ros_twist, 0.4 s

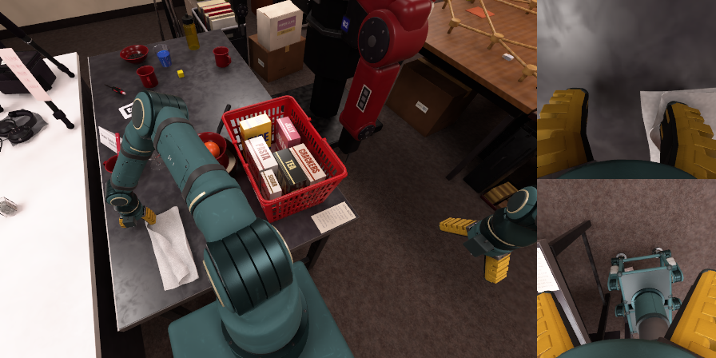R 528 48 1047, 0 0 -100, 0 -100 0, 87. L -214 612 783, -11 3 -99, 96 -24 -11, 60. Camera 40 65 1613, 24 51 -82, 91 -42 0

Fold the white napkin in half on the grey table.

right_twist: {linear: {x: 0.000, y: 0.000, z: 0.000}, angular: {x: 0.00, y: 0.00, z: 0.00}}
right_gripper: {position: 0.087}
left_twist: {linear: {x: -0.009, y: -0.023, z: 0.009}, angular: {x: 0.01, y: 0.32, z: 0.64}}
left_gripper: {position: 0.070}
